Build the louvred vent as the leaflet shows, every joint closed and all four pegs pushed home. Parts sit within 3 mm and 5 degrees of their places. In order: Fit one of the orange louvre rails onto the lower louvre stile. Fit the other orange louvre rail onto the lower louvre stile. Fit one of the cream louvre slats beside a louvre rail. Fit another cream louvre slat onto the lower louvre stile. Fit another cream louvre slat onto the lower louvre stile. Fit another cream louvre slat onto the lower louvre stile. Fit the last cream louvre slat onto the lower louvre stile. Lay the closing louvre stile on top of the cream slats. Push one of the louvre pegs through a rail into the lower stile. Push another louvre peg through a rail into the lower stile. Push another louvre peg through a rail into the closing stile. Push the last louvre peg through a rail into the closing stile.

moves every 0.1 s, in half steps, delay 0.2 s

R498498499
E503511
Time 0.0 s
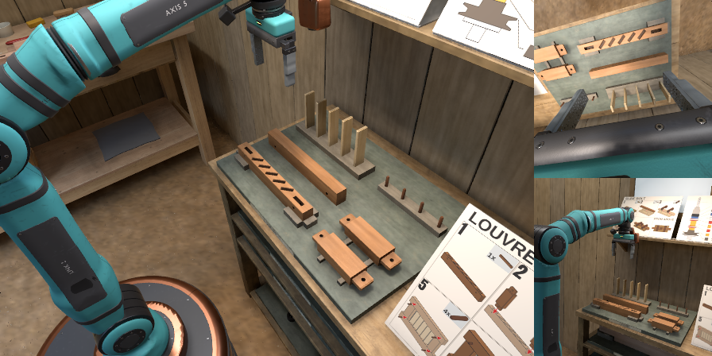C544 R493606437500600500446500584110

E510536
E520567
E527590
E528593
E521573
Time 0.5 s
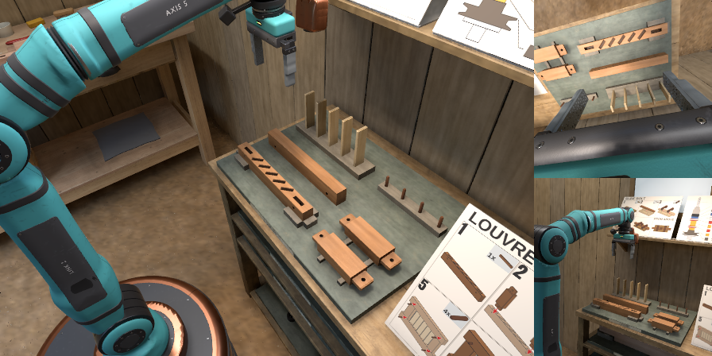C544 R493606437500600500446500584110

hold
hold
hold
hold
hold
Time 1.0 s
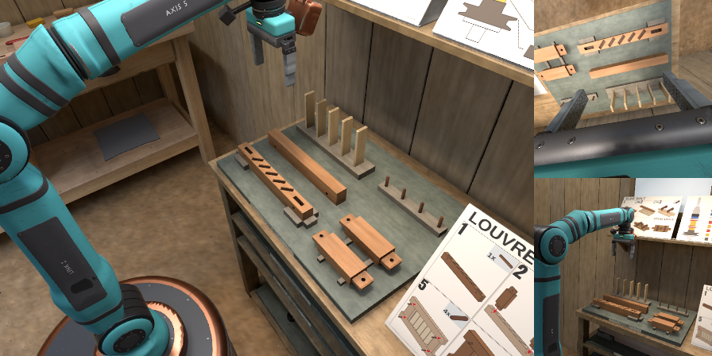C544 R493606437500600500446500584110

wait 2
B496502500
B487507500
B476512500
B473514500
B481510500
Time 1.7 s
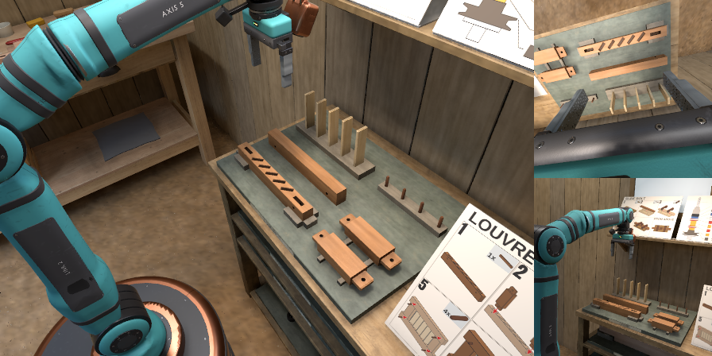C544 R490606437500600500446500584110

hold
hold
hold
hold
hold
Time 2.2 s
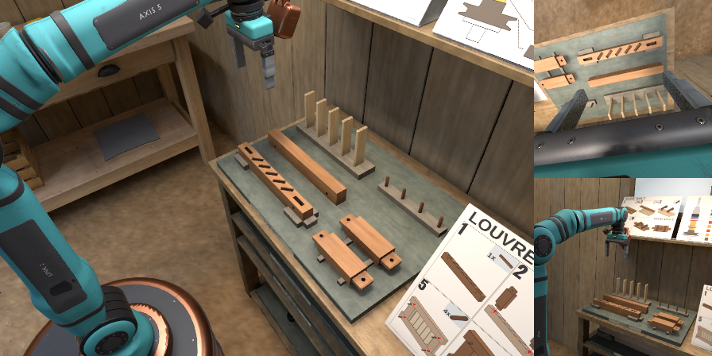C544 R483606436500600500446500584110

hold
hold
R504510486497492501500
R514524471494484501500
R530548443490468501500
R543568420486454500500
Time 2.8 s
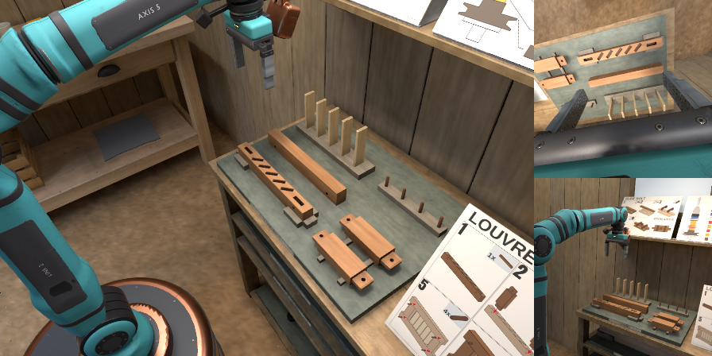C544 R482606436500600500445500584110

R553584402482444501500
R557590395480438501460
R559594393480436502460
R560594391481434502464
R563596391482432504500
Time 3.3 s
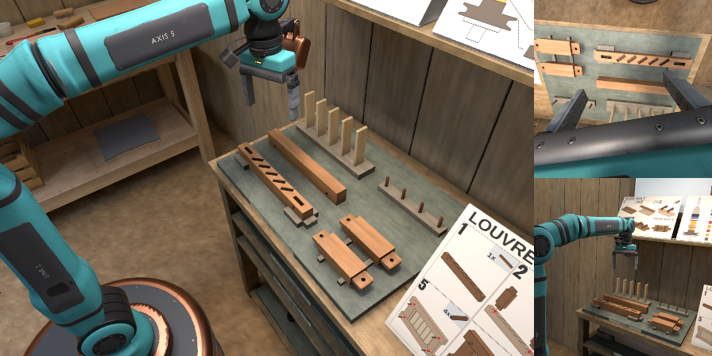C544 R492622419501599489421507560101

R563594390482432504500
R563594391482432504500
R563594393482430504500
R563594393482430504500
R562594395484430504500
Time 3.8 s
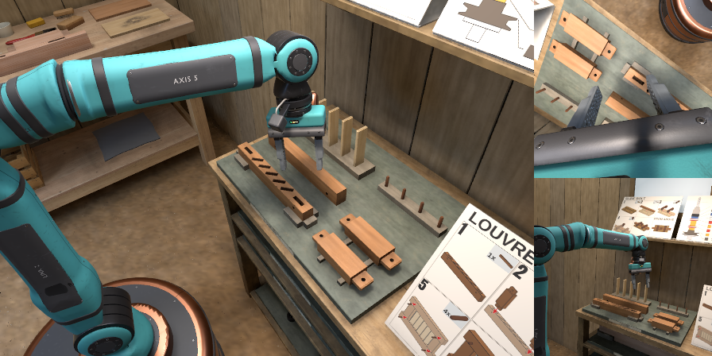C544 R506643396506597478401509513065

R560590397484432505500
R556582403485436505500
R545566424488450505500
R532544446492464503500
R517522473
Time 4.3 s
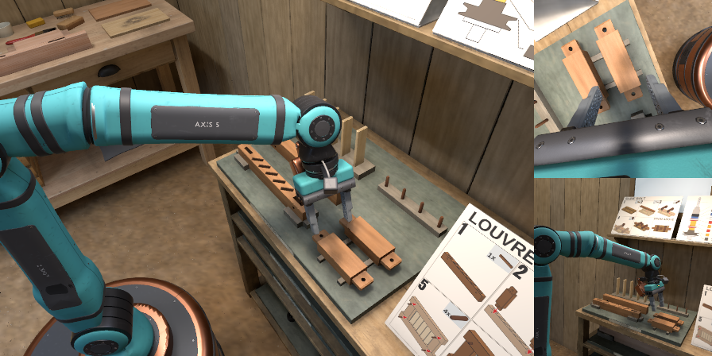C544 R519664373515595472408503461065

R506508490497492498500
R499500497
R497498501
hold
hold
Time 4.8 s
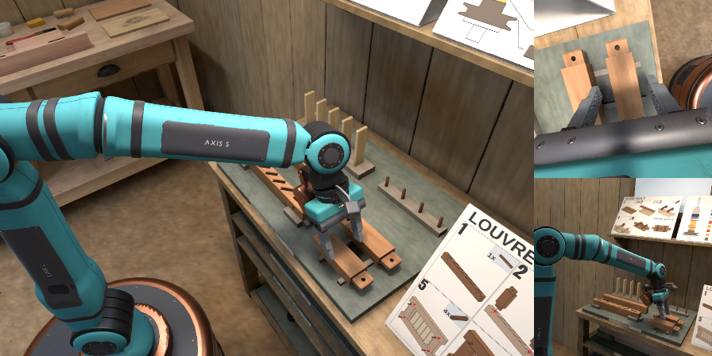C544 R524670366518594471415500447065

hold
R497496501
R497494501
hold
R497496501
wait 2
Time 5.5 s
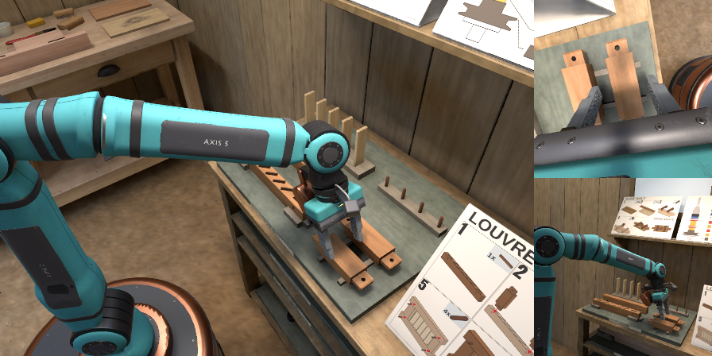C544 R524670366518594471415500447065

R497504501
R497514501
R497528501
R497540501
R497548501
R497550501
R497540501
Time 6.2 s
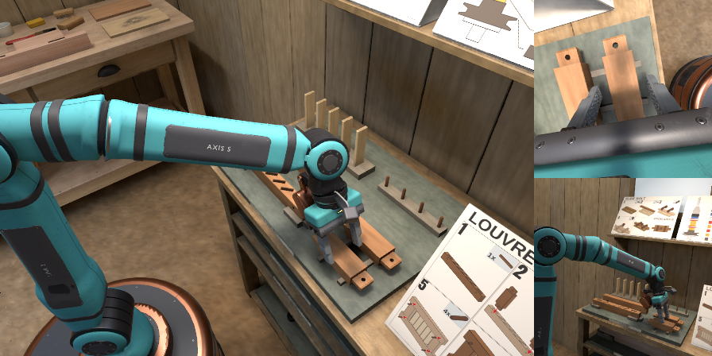C544 R524675366518594471415500447065

R497528501502500501460
R497512501503500499460
R497504501502500501460
R497502501500500500490
R497502501500500500490
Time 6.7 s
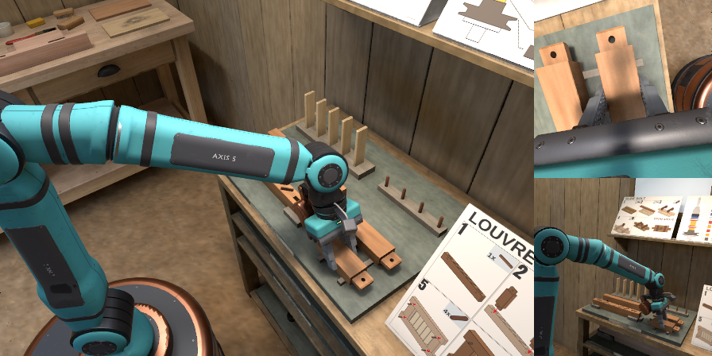C544 R524682366519594471415500447045

R497492501501500498490
R496480502501502498500
R491458514503508492500
R484444530506514483500
R472440553512526470500
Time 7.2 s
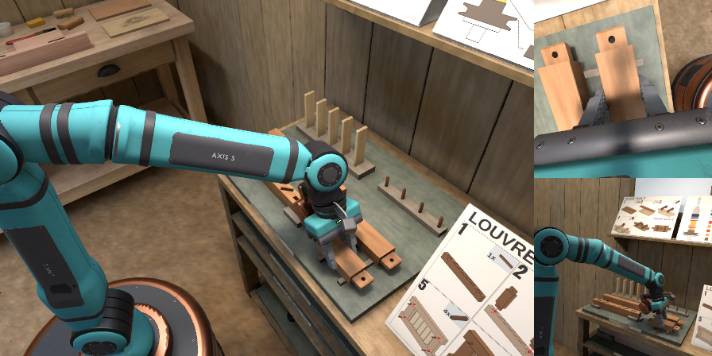C544 R524681366519594471415501447045

R462446573517534459500
R454452587525540452500
R452458590529540450500
R452462593534540451500
R451464592537538455500
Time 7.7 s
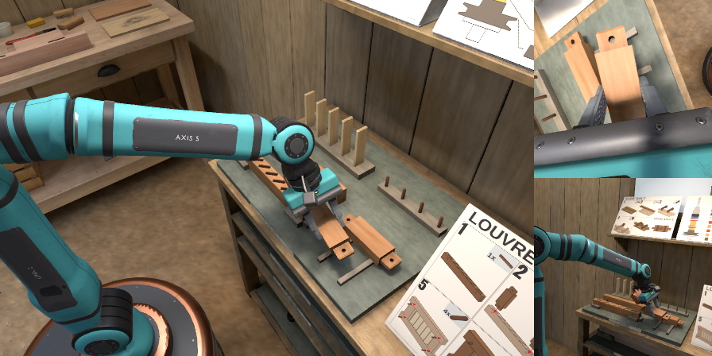C544 R517670380537590475409529469045

R453466592541534456500
R451468590544530458500
R451470592546526460500
R449472590549524464500
R450474590550522469500
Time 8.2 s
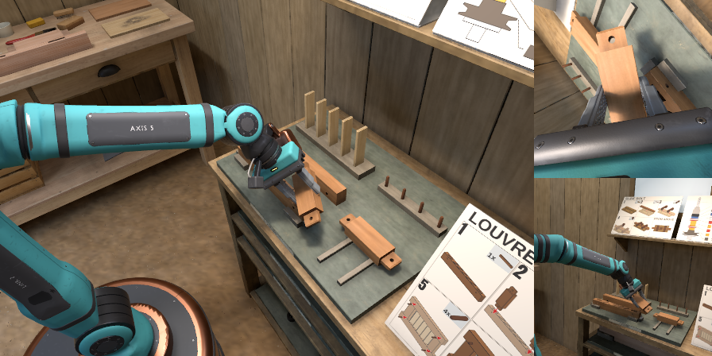C544 R507663400561578486422562507045

R450474587550518471500
R450476587552514474500
R450478586553512477500
R450480585556510480500
R450480584556508483500
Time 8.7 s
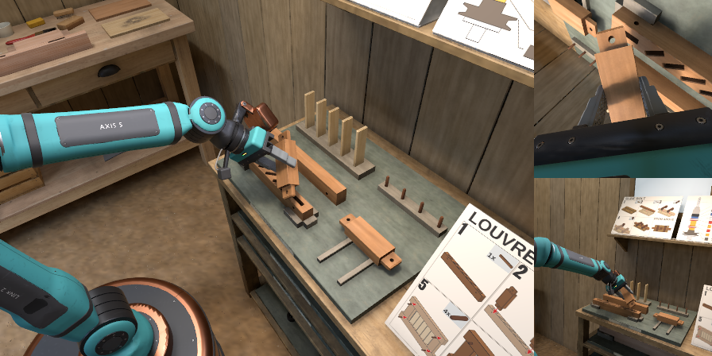C544 R496657420576565502441568543045

R449482583554504487500
R448482580555502489500
R450484577553500494500
R451486576554498497500
R452488572553496499500
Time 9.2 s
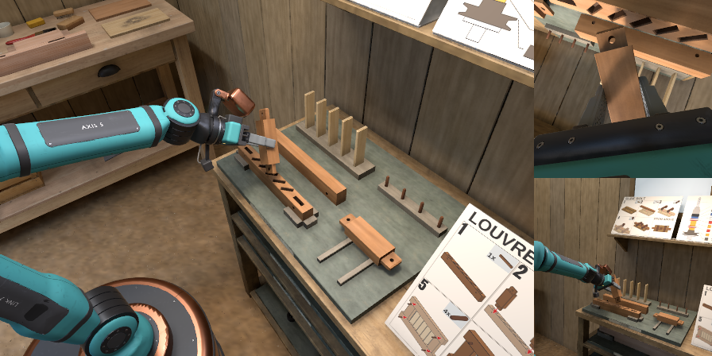C544 R485654438583551522451550571045

R453490570553496503500
R456490564551494505500
R459494560547494507500
R466502549540494508500
R472508539533496508500
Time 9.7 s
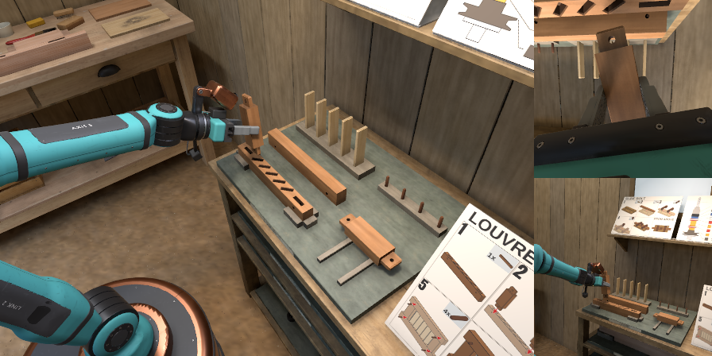C544 R475652453582539541449518584045

R483514525520496505500
R490514513511498505500
hold
hold
R498498499
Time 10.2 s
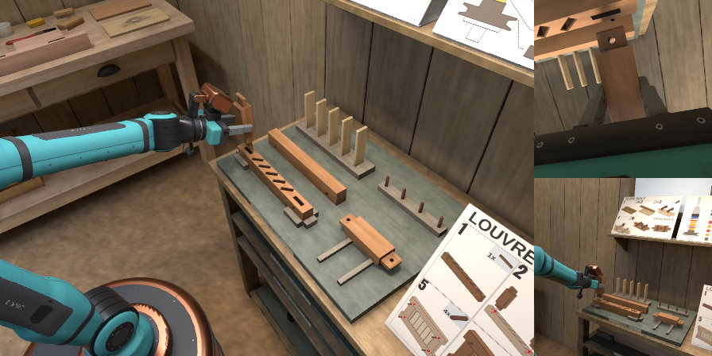C544 R471654460579534550446500584045

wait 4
R499498497
hold
hold
hold
R498502496501500498500
R498506496
R496514495
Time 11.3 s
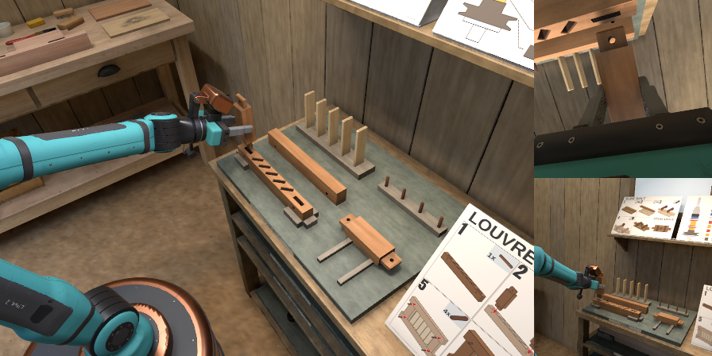C544 R471655460579534550447500585045

R497518498
R497522498
R498524499
R498528499
R498530499
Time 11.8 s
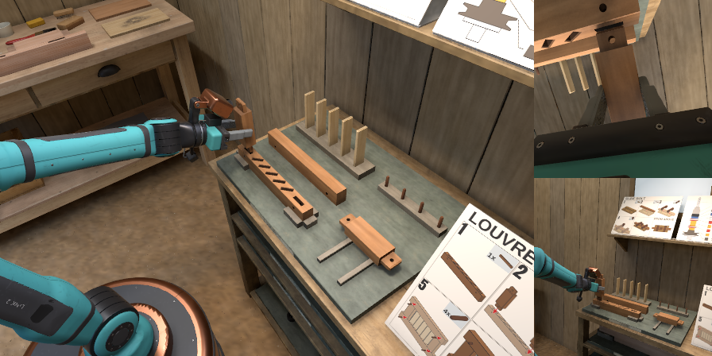C544 R471658459579534550447500584045

R498528499
R498522499
hold
hold
R498500499
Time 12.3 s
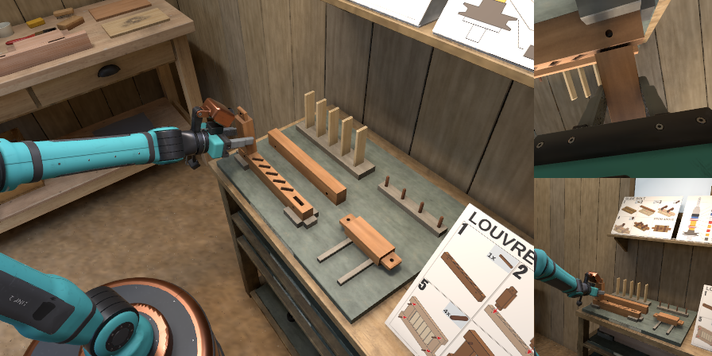C544 R470664459579534550446500584045

hold
hold
R499500497500500500521
hold
hold
hold
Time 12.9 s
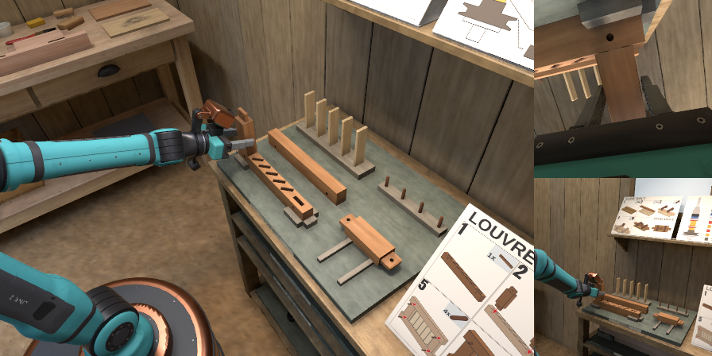C544 R470665459580534550447500584062

R497496498
R490492494
R480486487
R464476475497500501500
R455468462494500498500
R465472450484500495500
